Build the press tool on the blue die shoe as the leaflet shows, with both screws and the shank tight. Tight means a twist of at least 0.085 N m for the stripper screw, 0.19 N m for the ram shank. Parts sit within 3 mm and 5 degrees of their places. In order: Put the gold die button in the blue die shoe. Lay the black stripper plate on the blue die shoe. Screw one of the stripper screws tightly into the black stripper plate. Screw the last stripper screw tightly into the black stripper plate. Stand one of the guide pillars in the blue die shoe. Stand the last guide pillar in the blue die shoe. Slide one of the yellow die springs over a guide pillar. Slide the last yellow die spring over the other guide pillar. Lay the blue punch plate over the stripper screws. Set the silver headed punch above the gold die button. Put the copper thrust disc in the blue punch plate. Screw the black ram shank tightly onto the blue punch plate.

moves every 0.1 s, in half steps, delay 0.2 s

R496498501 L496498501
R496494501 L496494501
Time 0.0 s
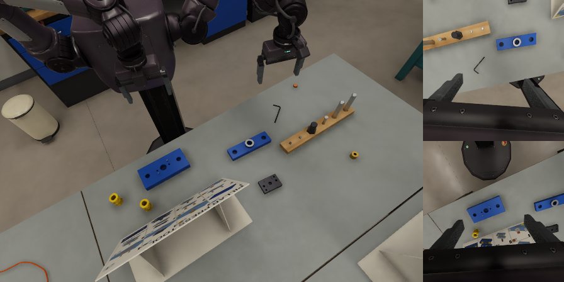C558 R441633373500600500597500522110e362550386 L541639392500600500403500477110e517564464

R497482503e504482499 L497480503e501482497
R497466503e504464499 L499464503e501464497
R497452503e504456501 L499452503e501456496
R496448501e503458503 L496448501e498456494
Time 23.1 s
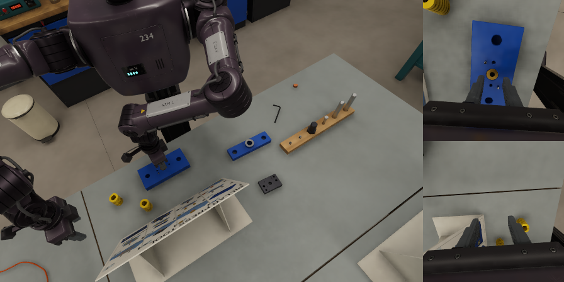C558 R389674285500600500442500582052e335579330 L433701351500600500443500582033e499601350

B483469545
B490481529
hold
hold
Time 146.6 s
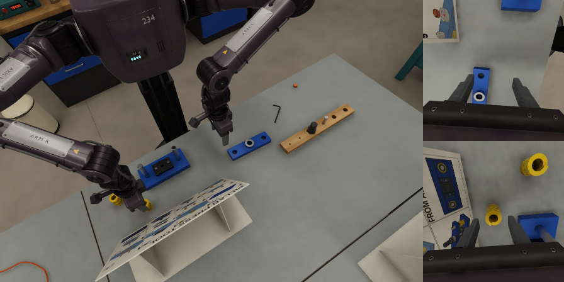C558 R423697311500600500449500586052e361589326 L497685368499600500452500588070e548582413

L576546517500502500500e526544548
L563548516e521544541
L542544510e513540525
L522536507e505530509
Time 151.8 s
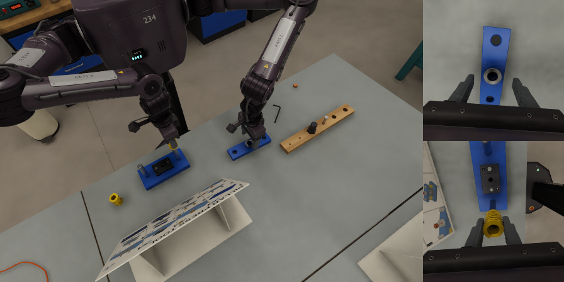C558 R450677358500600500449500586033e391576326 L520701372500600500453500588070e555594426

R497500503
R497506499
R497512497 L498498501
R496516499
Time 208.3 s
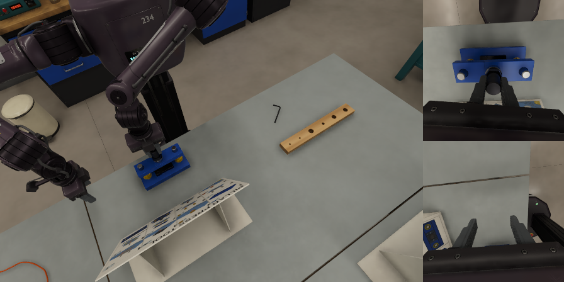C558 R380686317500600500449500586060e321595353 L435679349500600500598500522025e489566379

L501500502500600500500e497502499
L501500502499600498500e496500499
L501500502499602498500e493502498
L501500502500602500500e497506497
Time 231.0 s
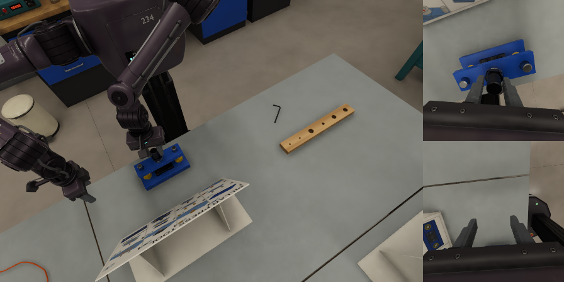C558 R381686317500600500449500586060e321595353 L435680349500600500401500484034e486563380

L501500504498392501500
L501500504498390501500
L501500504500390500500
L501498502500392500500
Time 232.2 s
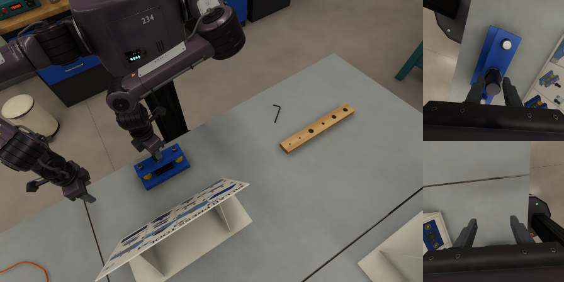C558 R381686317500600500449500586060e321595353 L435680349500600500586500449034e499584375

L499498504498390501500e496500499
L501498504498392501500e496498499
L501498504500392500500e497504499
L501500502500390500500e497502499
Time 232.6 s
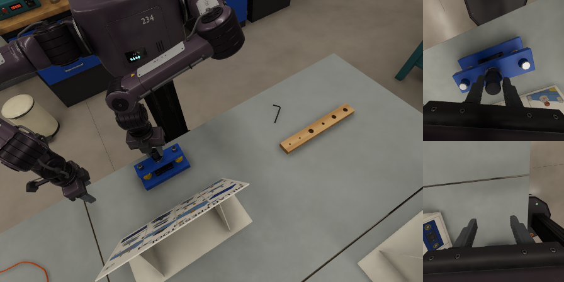C558 R380686317500600500449500586060e321595353 L435680349500600500596500530034e498583375

L501500502500390500500e496496499
L501498504500392500500e496498499
L501498504498392501500e496500499
L501498504498390501500e497506499
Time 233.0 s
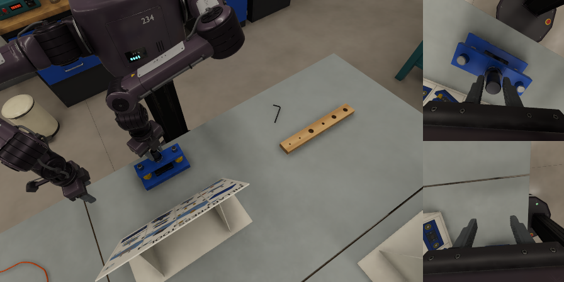C558 R381686317500600500449500586060e321595353 L435680349500600500542500591034e498583375

L501498504500390500500e497502499
L501500502500390500500e495506498
L501500502500392500500e497502499
L501498504500392500467e497504499
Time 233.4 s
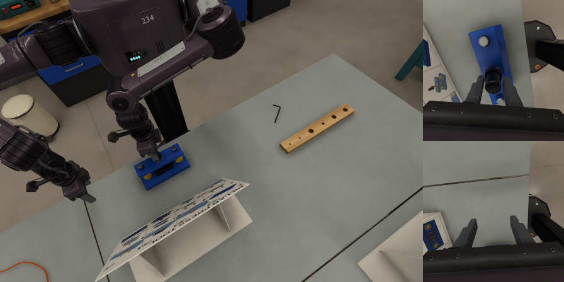C558 R381685317500600500449500586060e321595353 L435680349500600500460500592034e498584375

L501498504498390501500e496498499
L501500504498398501500
L501498504500438500500e499508498
L501498504500486500500
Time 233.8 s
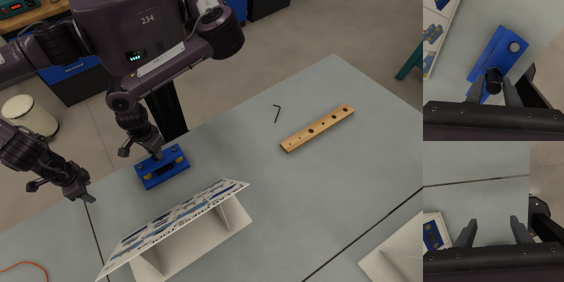C558 R380686317500600500449500586060e321595353 L435680349500600500406500535034e499584375

L501498502500542500500
L503498501500588500500
L501498502500606500500
L501498502499610498500
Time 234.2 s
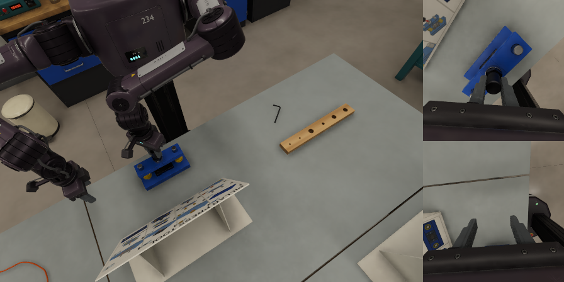C558 R381686317500600500449500586060e321595353 L435680349500600500418500557025e498582375

L501498502500610500500
L501498502500608500500
L501498504499610498500e477466506
L501498504499610498500
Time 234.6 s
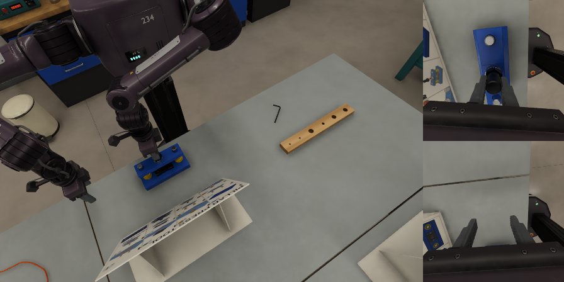C558 R381686317500600500449500586060e321595353 L435680349500600500487500599025e495576376

L501498504500608500500e474466509
L501498504500608500500
L499498504499610498500
L501498504499610498500e488492502
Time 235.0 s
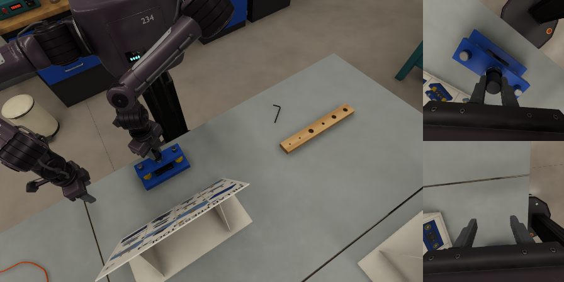C558 R380686317500600500449500586060e321595353 L435680349500600500565500576025e491568378

L501498504500608500500e501510496
L501498504502608499500e497502499
L502498506500610500500e494500500
L502498506499610498500e497502499
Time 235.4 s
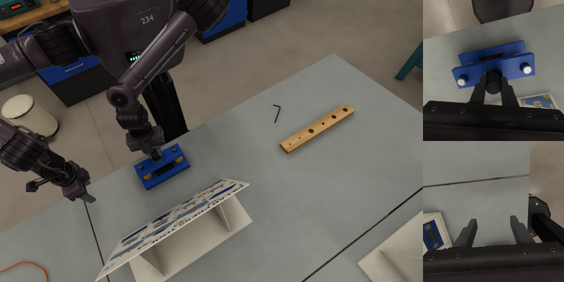C558 R381686317500600500449500586060e321595353 L435680349500600500600500504025e489567379

L503498503499610498500e497504497
L503498503500612500500e497502499
L503498503499610498500e496500499
L503498501500610500500e496500499
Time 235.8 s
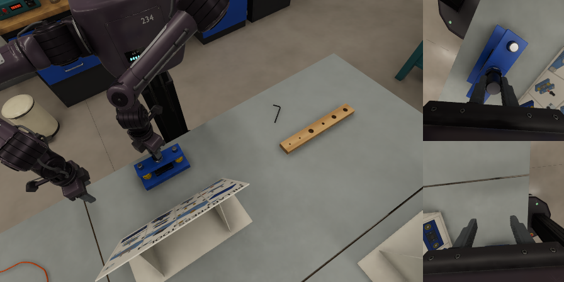C558 R381686317500600500449500586060e321595353 L435680349500600500570500428025e489567379

L501498502500610500500e494498500
L501500502499612498500e495504498
L501500502499612498500e495504498
L501500502500612500500e494500500
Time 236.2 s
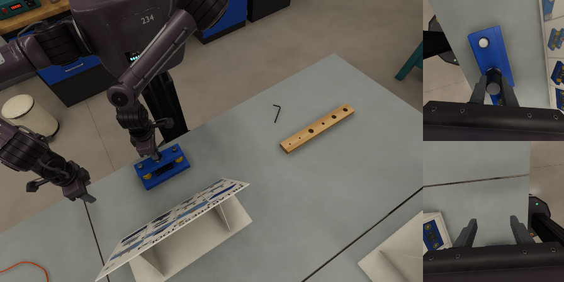C558 R381686317500600500449500586060e321595353 L435680349500600500494500400025e489567379

L501500502500610500500e497502499
L501500504500610500500
L501500504500612500500
L501500504501604497510
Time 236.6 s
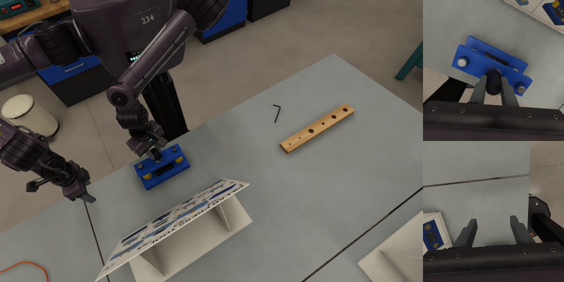C558 R381686317500600500449500586060e321595353 L435680349500600500422500437025e489566379

L502500506500564500509e482490504
L502500506500524500500
hold
hold
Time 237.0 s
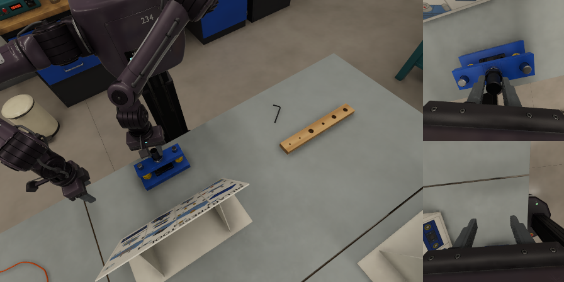C558 R380686317500600500449500586060e321595353 L435680350500600500402500482034e485562381

hold
hold
hold
hold
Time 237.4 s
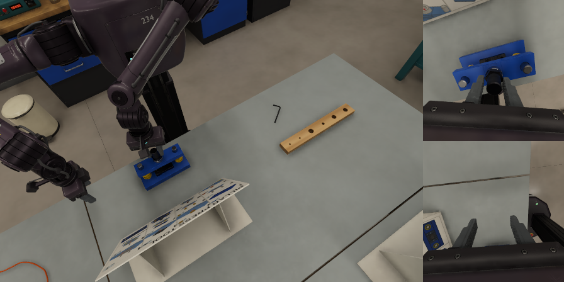C558 R380686317500600500449500586060e321595353 L435680349500600500402500482033e485562381

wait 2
L501480502
L501460502500500500540
L504446505500496500540
L510442509500488500540
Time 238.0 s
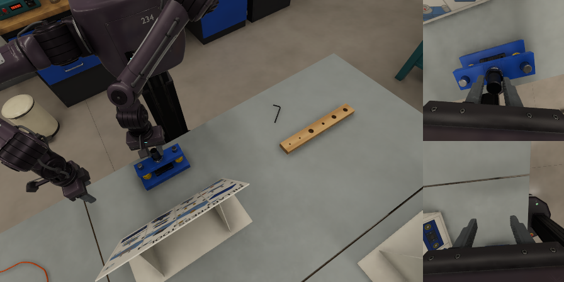C558 R381686317500600500449500586060e321595353 L435678349500600500402500482033e486559382

L530444517500474500540
L553450528500462500529
L568458535500456500500
L578462540500452500500
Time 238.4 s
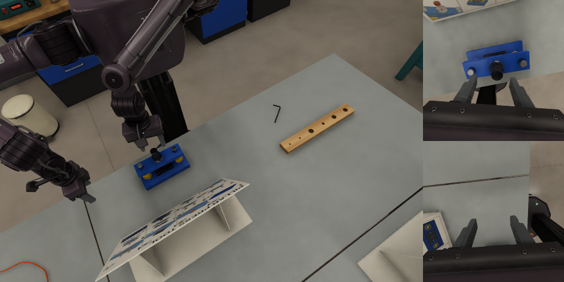C558 R380686317500600500449500586060e321595353 L439666351500600500405500468073e495553388

L584466544500452500500
L582470545500452500500
L574474541500454500500
L568478535500456500500
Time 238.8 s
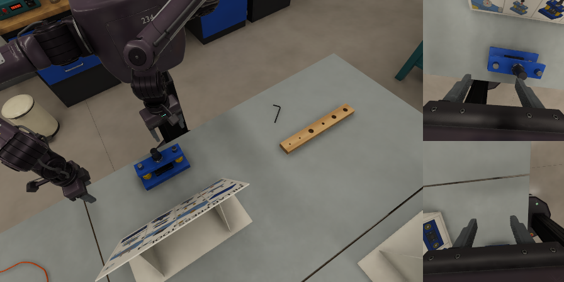C558 R381686317500600500449500586060e321595353 L457658360500600500423500437081e513549399

L552484526500462500500
L535490519502470499500
L517496511502482499500
L504498505
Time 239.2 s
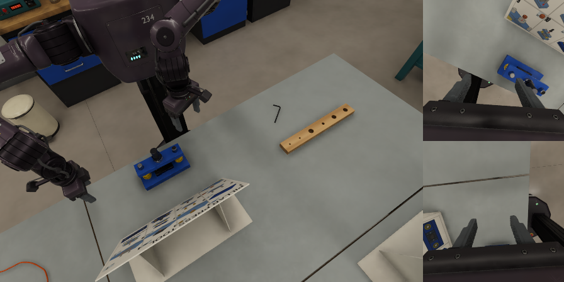C558 R381685317500600500449500586060e321595353 L469653366500600499446499416081e524549408

hold
hold
hold
hold
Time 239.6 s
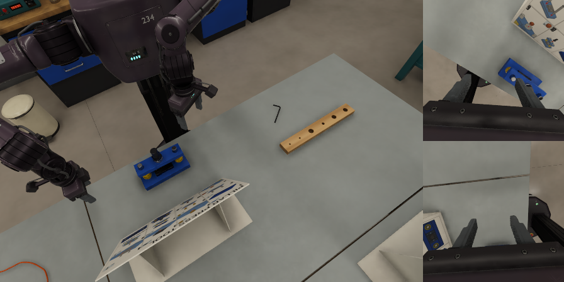C558 R380686317500600500449500586060e320595353 L471653367500600500451500413081e525549408

hold
hold
hold
hold
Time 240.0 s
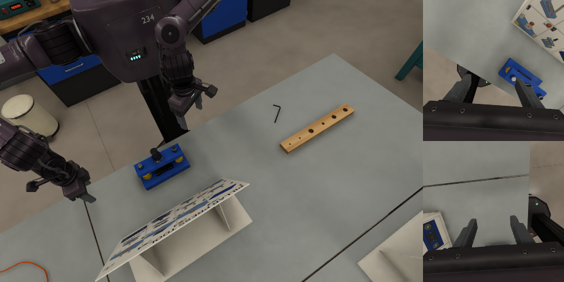C558 R381686317500600500449500586060e321595353 L471653367500600500450500413081e525549408

hold
hold
hold
hold
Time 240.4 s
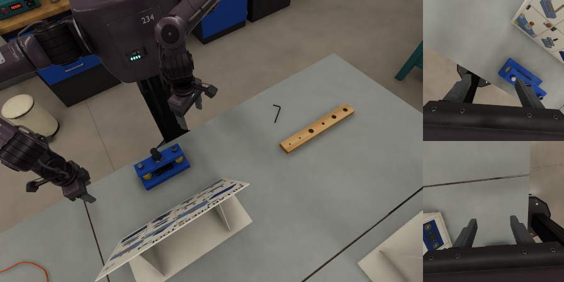C558 R381686317500600500449500586060e321595353 L471653367500600500450500413081e525549408

hold
hold
hold
hold
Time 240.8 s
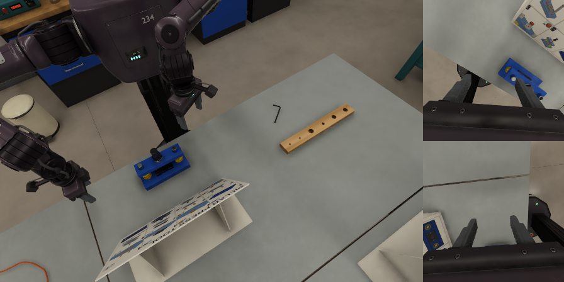C558 R381686317500600500449500586060e321595353 L471653367500600500450500413081e525549408

done
